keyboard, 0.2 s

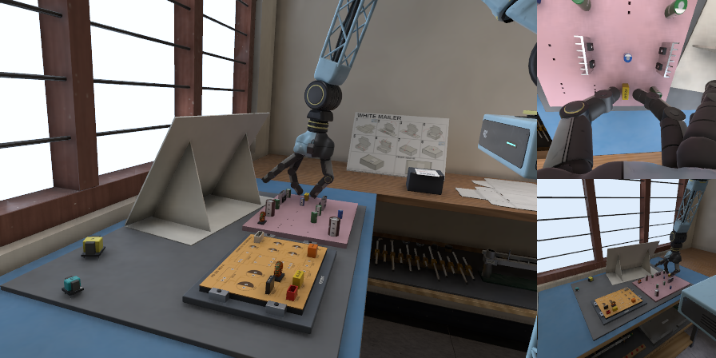R 132 274 1046, -8 100 2, -95 -8 30, 21, tips 0 -23 176, 30 124 157, 0 21 178, -30 124 157. Base. Camera 330, 1 23 97, 100 -6 0

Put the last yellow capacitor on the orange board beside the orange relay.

> f4 x2 thumb 0 2 0 middle 0 -3 0
